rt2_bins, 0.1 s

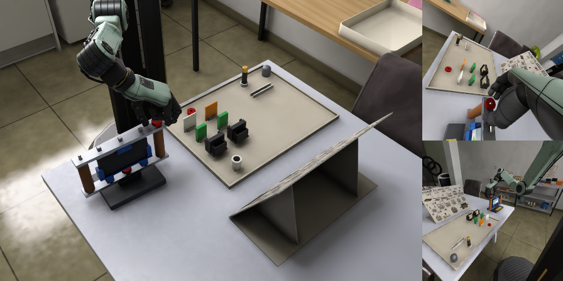R 558 150 954, 1 0 -100, -14 99 0, 42, tips 20 26 149, 31 87 150, 8 87 149, -13 49 79. Base. Camera 1455 265 1778, -70 3 -71, 4 100 1

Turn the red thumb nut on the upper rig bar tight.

0 128 128 128 128 127 131 170 128 128 128 127 130 128 128 130 128 128 128 128 128 128 128
